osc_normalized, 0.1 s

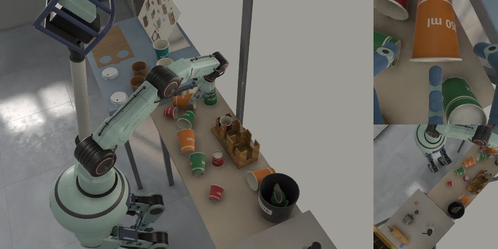R 413 410 67, -39 10 -92, 67 71 -20, 75, tips 0 -65 147, 57 33 146, 5 -3 135. Base. Camera 249 -868 1437, 5 63 -77, 99 -15 -6

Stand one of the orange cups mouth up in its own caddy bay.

[0.001, -0.001, -0.046, 0.000, 0.000, 0.000, -0.06, 0.000, 0.000, 0.000, 0.000, 0.000, 0.000, 0.000, 0.000, 0.000, 0.000, 0.000, 0.000]
